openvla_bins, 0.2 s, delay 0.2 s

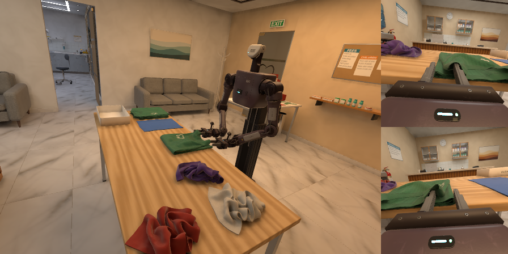R 53 43 1539, -83 -6 -55, -50 -36 79, 44. L 158 121 1370, -83 -6 -55, -49 -36 79, 45. Base. Camera 1423, 11 -93 -36

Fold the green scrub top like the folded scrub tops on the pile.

141 124 135 136 135 114 116 142 124 134 136 134 114 117 128 128 128
